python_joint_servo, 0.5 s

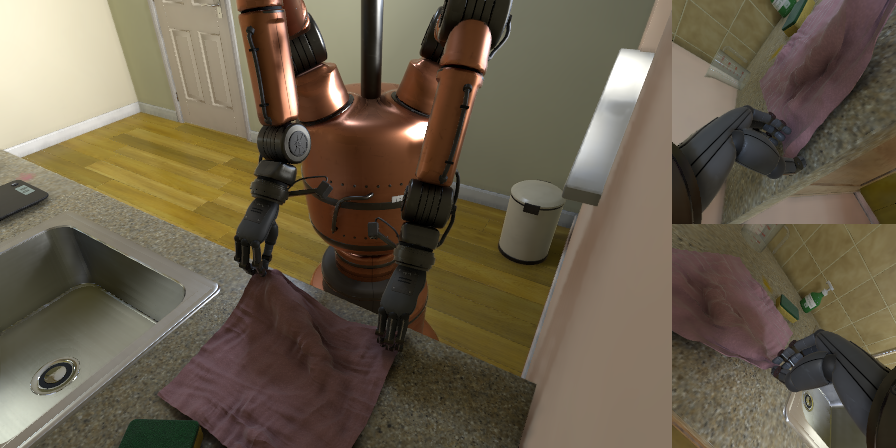R joints -12 45 -20 124 39 -35 -18, 492 -229 87, 8 -4 -100, 88 -47 9, 0, tips 13 37 102, 18 48 105, 3 48 104, -10 45 102. L joints -16 69 -10 89 0 -12 -16, 582 -17 18, 4 -2 -100, -90 43 -4, 36, tips 13 -15 104, 18 -64 106, 3 -64 106, -11 -65 102. Torso joints 264. Camera 1049 -100 569, -82 0 -58, 2 100 -3
right.servo_j([-0.204, 0.786, -0.354, 2.158, 0.677, -0.606, -0.316])
right.gripper.move(0.000)
right.move_thumb(0.013, 0.037, 0.102)
right.move_index(0.018, 0.048, 0.105)
right.move_middle(0.003, 0.048, 0.104)
right.move_ring(-0.010, 0.045, 0.102)
left.servo_j([-0.287, 1.210, -0.175, 1.547, -0.004, -0.202, -0.278])
left.gripper.move(0.036)
left.move_thumb(0.013, -0.015, 0.104)
left.move_index(0.018, -0.064, 0.106)
left.move_middle(0.003, -0.064, 0.106)
left.move_ring(-0.011, -0.065, 0.102)
torso.move(0.264)

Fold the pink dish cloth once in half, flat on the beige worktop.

right.servo_j([-0.204, 0.787, -0.354, 2.155, 0.679, -0.604, -0.318])
right.move_thumb(0.015, 0.049, 0.096)
right.move_index(0.017, 0.039, 0.101)
right.move_middle(0.003, 0.046, 0.103)
left.servo_j([-0.278, 1.235, -0.173, 1.524, -0.006, -0.198, -0.278])
left.move_middle(0.003, -0.063, 0.106)
left.move_ring(-0.010, -0.065, 0.102)
